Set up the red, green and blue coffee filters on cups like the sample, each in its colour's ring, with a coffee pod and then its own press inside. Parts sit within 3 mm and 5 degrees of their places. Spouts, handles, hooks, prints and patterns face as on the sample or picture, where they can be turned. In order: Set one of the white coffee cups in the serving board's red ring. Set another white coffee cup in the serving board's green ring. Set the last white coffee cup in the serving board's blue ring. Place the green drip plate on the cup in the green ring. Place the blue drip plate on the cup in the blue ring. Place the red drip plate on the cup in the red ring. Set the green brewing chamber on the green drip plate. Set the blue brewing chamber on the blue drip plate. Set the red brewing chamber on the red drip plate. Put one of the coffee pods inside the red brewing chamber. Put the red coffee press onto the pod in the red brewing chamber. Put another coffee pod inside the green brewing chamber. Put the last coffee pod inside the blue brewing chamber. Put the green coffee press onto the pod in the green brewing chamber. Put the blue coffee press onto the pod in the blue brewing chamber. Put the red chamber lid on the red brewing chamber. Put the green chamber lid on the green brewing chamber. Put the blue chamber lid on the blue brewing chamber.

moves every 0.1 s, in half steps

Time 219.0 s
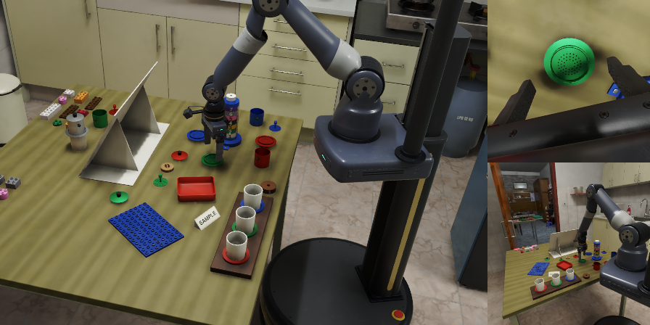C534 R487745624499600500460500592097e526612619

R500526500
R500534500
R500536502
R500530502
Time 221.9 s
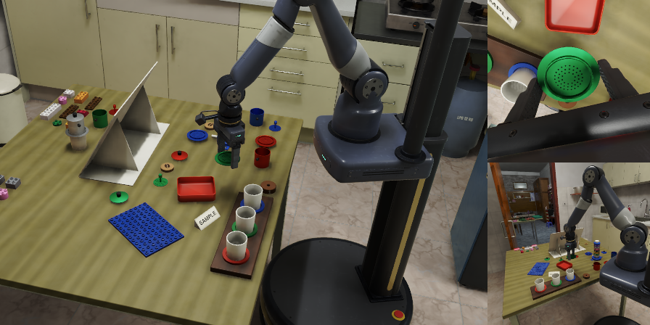C534 R500724582500600500451500587075e543595594

R531498399498494500500
R531498399498496500500
R532500401498496500500
R532500401500494500500
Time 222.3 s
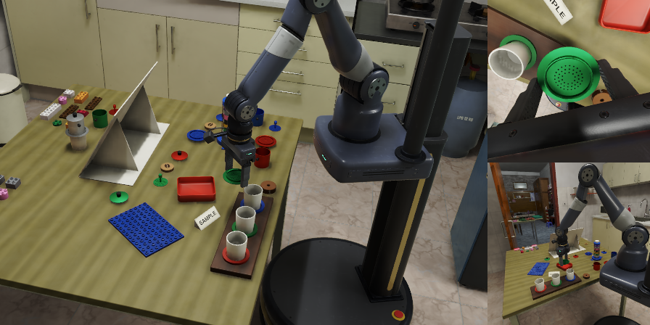C534 R508724557499600500448500585075e548595582

R532504401500494498500
R530510403498496498500
R527516418498496500500
R519522449
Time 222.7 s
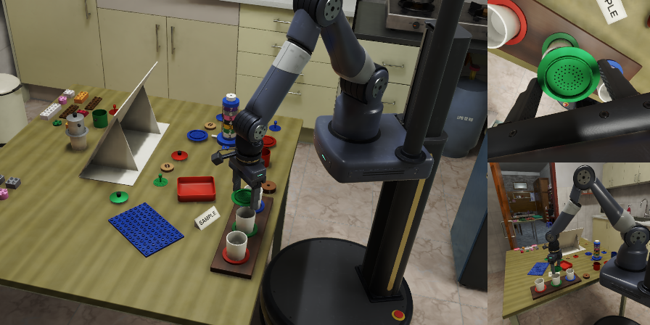C534 R514727537500600500445500583075e551599570

R509520474
R502508491
hold
hold
hold
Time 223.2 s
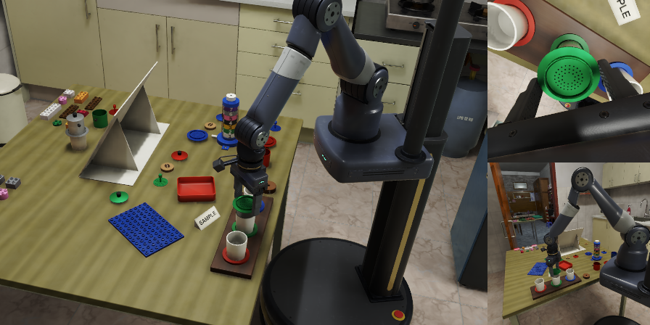C534 R515729535500600500445500583075e550601567

hold
R501500504
R499500506
hold
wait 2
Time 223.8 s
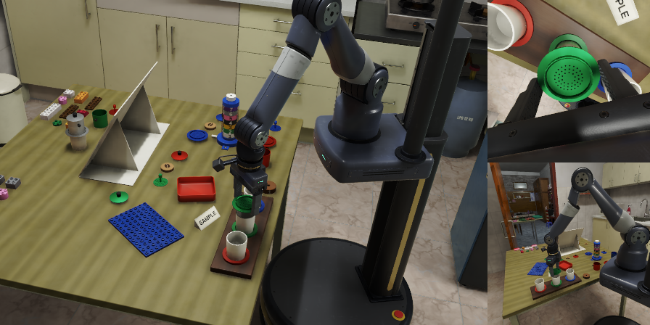C534 R515729535500600500445500583075e550601567

R502510502
R503520503
R503524503
R502520502
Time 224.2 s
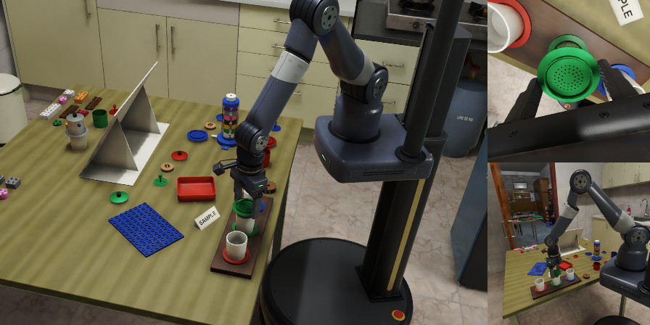C534 R515733536500600500445500583075e548603566

R502518502
R500514502
R500508502
hold
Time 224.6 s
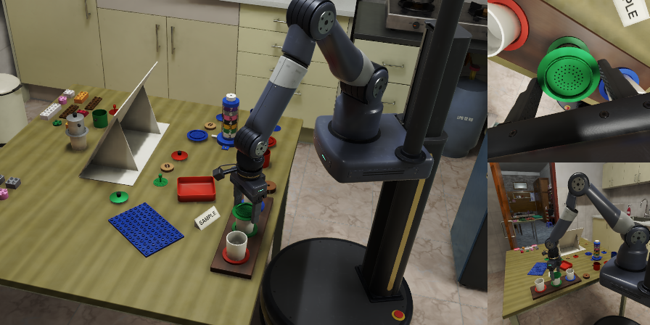C534 R515737535500600500445500583075e547606564

hold
hold
R500498502500498500522
hold
hold
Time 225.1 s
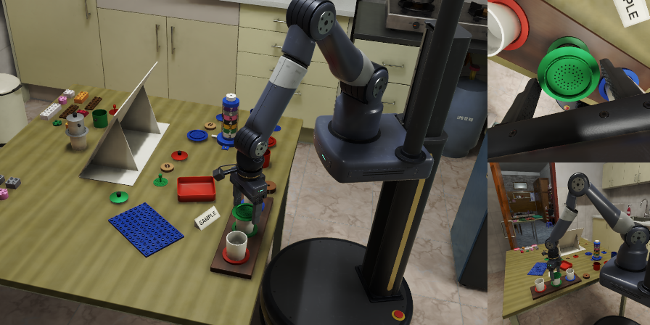C534 R515737535500600500444500583085e547606564

hold
hold
hold
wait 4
R502486502
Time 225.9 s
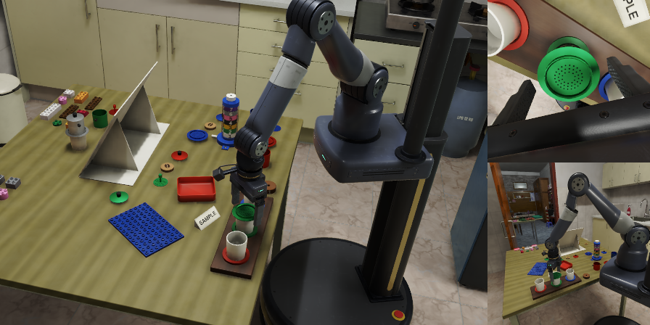C534 R515737535500600500444500583097e547606564

R502468502
R492456520500508500500
R476454550500518500500
R463462576500526500500
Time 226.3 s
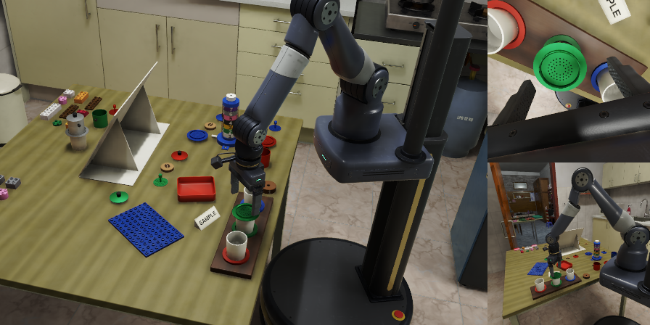C534 R513729540500600500449500586097e549600570

R454476590500530500500
R452490597500532500500
R452496599500532500500
R454498596500530500500
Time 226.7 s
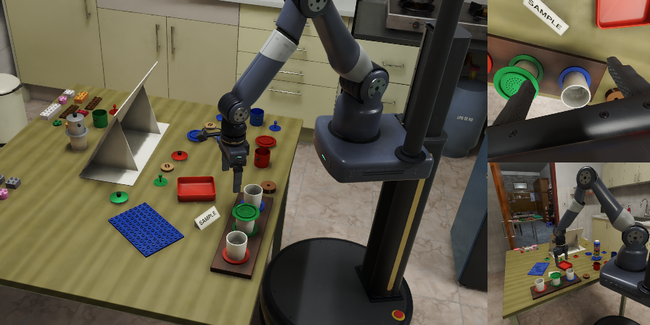C534 R503725558500600499468501595097e544597582

R452498599500532500500
R454498600500532500500
R458498599502530502500
R460500599502530502500
